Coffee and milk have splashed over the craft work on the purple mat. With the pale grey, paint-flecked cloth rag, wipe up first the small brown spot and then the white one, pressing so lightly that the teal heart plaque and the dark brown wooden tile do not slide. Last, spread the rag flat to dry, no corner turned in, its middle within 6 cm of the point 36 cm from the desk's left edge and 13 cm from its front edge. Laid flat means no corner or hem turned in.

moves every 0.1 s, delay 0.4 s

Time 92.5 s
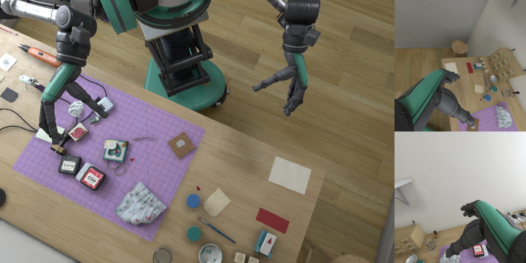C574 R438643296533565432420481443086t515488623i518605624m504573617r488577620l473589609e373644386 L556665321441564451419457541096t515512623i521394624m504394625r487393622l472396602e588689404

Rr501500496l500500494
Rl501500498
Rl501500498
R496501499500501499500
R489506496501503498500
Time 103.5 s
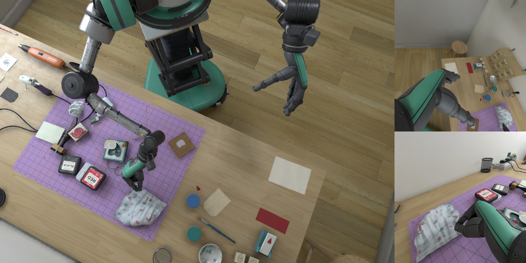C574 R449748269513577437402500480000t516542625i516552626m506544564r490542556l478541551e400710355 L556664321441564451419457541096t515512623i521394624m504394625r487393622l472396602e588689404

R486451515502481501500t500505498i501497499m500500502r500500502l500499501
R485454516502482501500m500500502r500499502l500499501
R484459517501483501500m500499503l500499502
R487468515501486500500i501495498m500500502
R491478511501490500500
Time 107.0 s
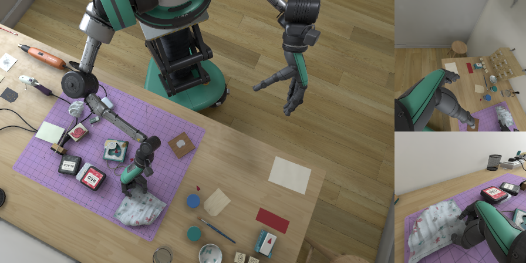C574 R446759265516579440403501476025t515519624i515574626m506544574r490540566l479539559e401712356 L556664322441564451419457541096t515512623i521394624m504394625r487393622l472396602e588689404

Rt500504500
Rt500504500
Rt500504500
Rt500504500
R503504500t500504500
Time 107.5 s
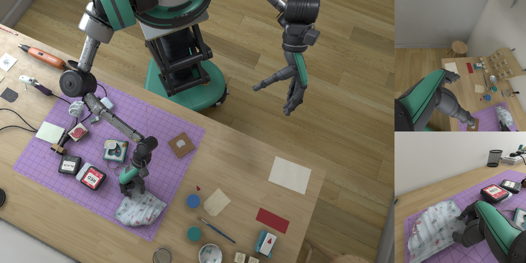C574 R446759265519578441403505476018t515525624i516572625m506544574r490540566l479539559e399712356 L556664322441564451419457541096t515512623i521394624m504394625r487393622l472396602e588689404

Rt500503500i500501500
Rt500503500
Rt500503500
Rt500503500i499501500
Rt500503500i499501500
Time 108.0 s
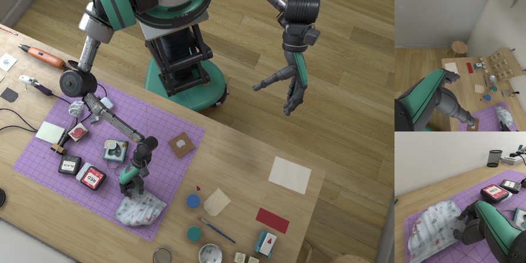C574 R446759265519578441403505476012t515531624i516573625m506544574r490540566l479539559e400712356 L556664322441564451419457541096t515512623i521394624m504394625r487393622l472396602e588689404

Rt499503500
Rt499503500i499501500
R501504500t500503500
Rt500503500i499502500
Rt500503500
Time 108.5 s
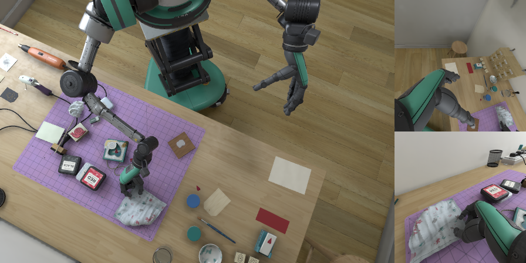C574 R446759265519578441403505476009t515535624i516574625m506544574r490540566l479539559e400712356 L556664322441564451419457541096t515512623i521394624m504394625r487393622l472396602e588689404

Rt500503500
Rt500504500
hold
Rt500505500
hold
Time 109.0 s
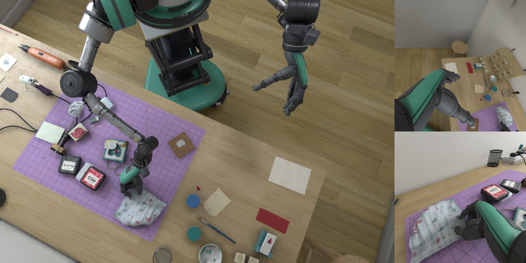C574 R447759265519578441403505476005t515540624i516575625m506544574r490540566l479539559e400712356 L556664322441564451419457541096t515512623i521394624m504394625r487393622l472396602e588689404

hold
R501501500500499503500t500482500i500494501
R501498500499500505500t500473499i499497501
R501497500500500504500t500474499
R500496500t500483498i500501500
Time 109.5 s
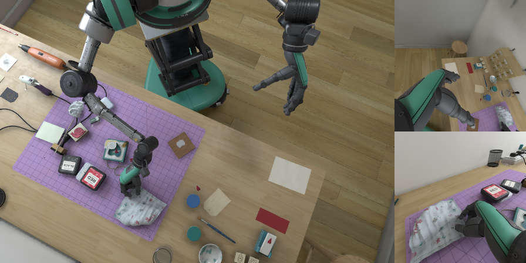C574 R447759265519578441403505476000t515545625i515575625m506544574r490540566l479539559e400712356 L556664322441564451419457541096t515512623i521394624m504394625r487393622l472396602e588689404

Rt500495500i500502500
Rt499501501
R500500500
hold
R500501500t500501500
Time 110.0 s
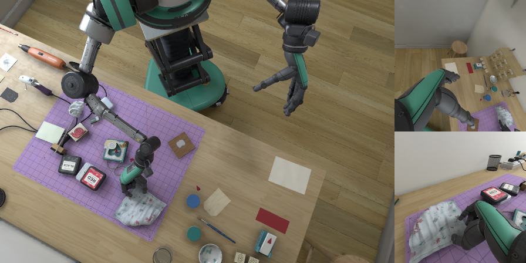C574 R447758265515579441403500476027t515517623i515573626m506544574r490540566l479539559e401712356 L556664321441564451419457541096t515512623i521394624m504394625r487393622l472396602e588689404

R500502500
hold
R500502500
R500502500
R500502501
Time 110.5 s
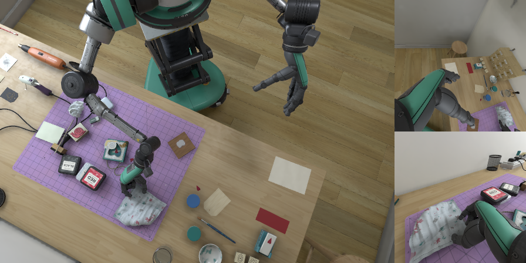C574 R447758265515579441403500476025t515519625i515574626m506544574r490540566l479539559e401712356 L556664321441564451419457541096t515512623i521394624m504394625r487393622l472396602e588689404

hold
R500502500
hold
hold
Rt499505500i500494500
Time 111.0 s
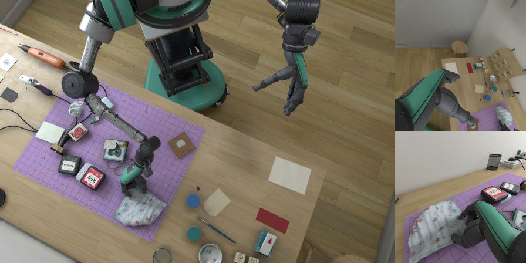C574 R447759265515579440403500476024t516520624i515574626m506544574r490540566l479539559e401712356 L556664322441564451419457541096t515512623i521394624m504394625r487393622l472396602e588689404

hold
Ri500494500
Rt499502499i500497499
Rt500513497i501486496m500500499r500500499l500501499
Rt501522494i503477493m500500497r500500497l501500498
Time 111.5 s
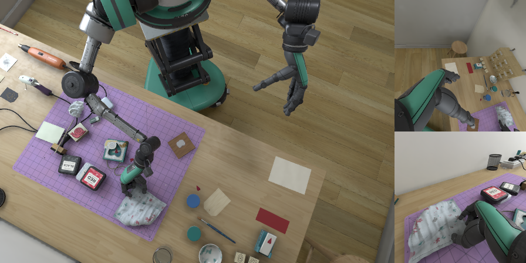C574 R447759265515579440403500476021t516522625i515571626m506544574r490540566l479539559e401712356 L556664322441564451419457541096t515512623i521394624m504394625r487393622l472396602e588689404

Rt501525492i503476492l501500497
Rt500511497i501491498m500500497r500500497l501501497
Rt499486504i498516505m500500502r500500502l500500502
Rt499486504r500500502l500500503
Rt499487503
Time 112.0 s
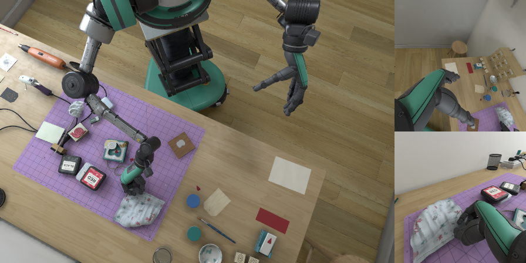C574 R447759265515579441403500476000t517540620i517551620m507544572r490540564l479539557e401712356 L556665321441564451419457541096t515512623i521394624m504394625r487393622l472396602e588689404

Rt498492502i499507501m500500501r500500502
R500500500t498494501r500500501
Rt498494501i499504501
hold
Rt498493500i499504500
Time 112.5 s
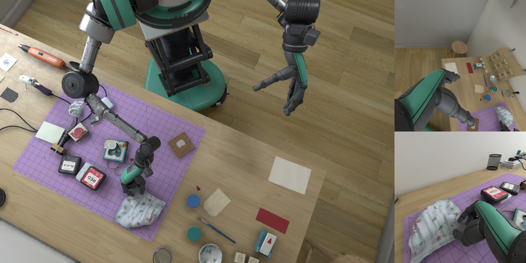C574 R447759265515579440403500476011t516528624i516565625m507544574r490540565l479539559e401712356 L556664322441564451419457541096t515512623i521394624m504394625r487393622l472396602e588689404

R499499500t498488500i499510500
R498498499t498487500i500511500
R497497499t498489500
R496498499500500499500t500499500i501500500
R496499499t501505500
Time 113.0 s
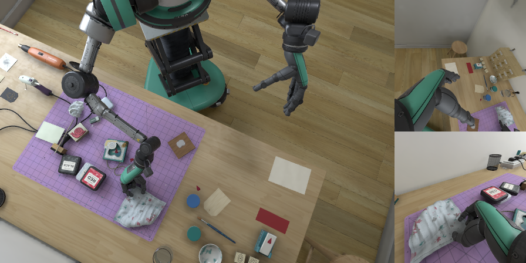C574 R447759265515579441403500476022t515521624i515572626m507544574r490540566l479539559e401712356 L556664322441564451419457541096t515512623i521394624m504394625r487393622l472396602e588689404

R496501499500500499500t502513499i501491499m500500499r500500499
R497502499t501503500i500499500m500500501r499500500
R498503500t501500500
R500503500t500497500i499503500r500500501
R500503500
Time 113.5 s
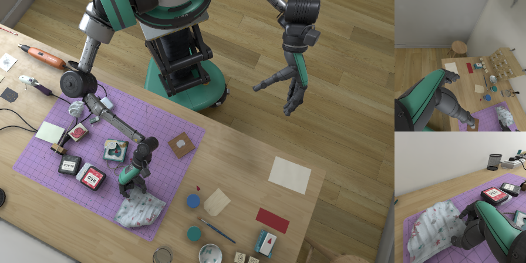C574 R445758264516579441403502476027t515518624i516575626m507544574r490540566l479539559e400712356 L556664322441564451419457541096t515512623i521394624m504394625r487393622l472396602e588689404

hold
hold
Rt500503500i500498500
Rt500505500i500496500
hold
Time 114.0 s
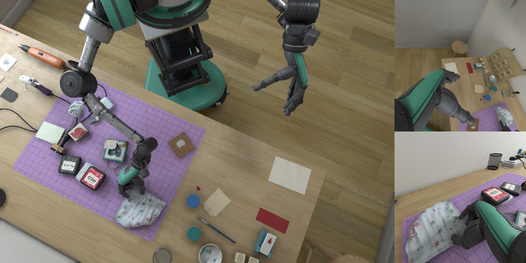C574 R444759264516579440403501476026t515518624i515575625m507544575r490540566l479539559e400712356 L556664322441564451419457541096t515512623i521394624m504394625r487393622l472396602e588689404

Rt499504500i499496500
Rt500505499i500494499m500500499r500500499
Rt500511498i501488498m500500497r500500497l500500498
Rt501516496i502482496
Rt500514497m500500497r500500497l501500497
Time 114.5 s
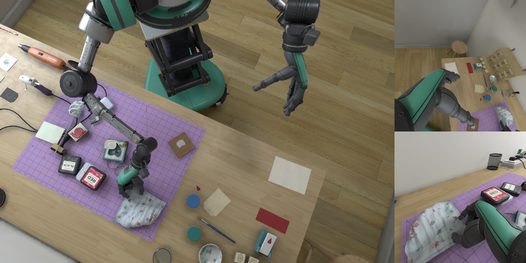C574 R444759264516579440403501476021t516522624i516573625m507544575r490540566l479539559e400712356 L556664322441564451419457541096t515512623i521394624m504394625r487393622l472396602e588689404

Rt499507499i500493499m500500497r500500497
Rt498486503i498513503m500500502r500500502l500500502
Rt498481504m500499503r500501503
Rt498480503i498512502
Rt498486502i499508502m499500502r500500502
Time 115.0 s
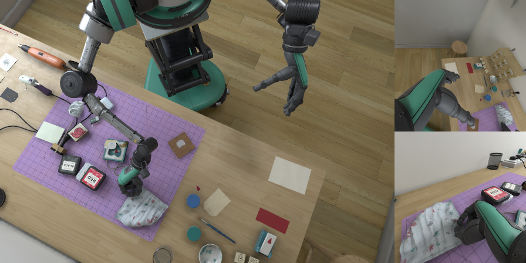C574 R444760264516579441403502476000t517538621i517556622m507544571r490540562l479539556e400712356 L556664321441564451419457541096t515512623i521394624m504394625r487393622l472396602e588689404

Ri499506501l500500501
R500500500i499506501
Rt498497500i499506501
Rt498499500
Rt498501499
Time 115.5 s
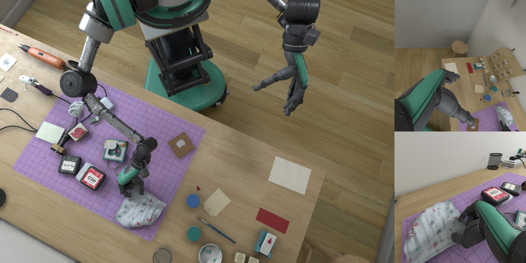C574 R444759264516579440403502476022t516519625i516568625m506543574r490540566l479539559e400712356 L556664322441564451419457541096t515512623i521394624m504394625r487393622l472396602e588689404

Rt498503499
Rt499506500i499496500
R499502500t501506500i500493500
R499503500t501506500i500492500
R500503500t500506499i500491499
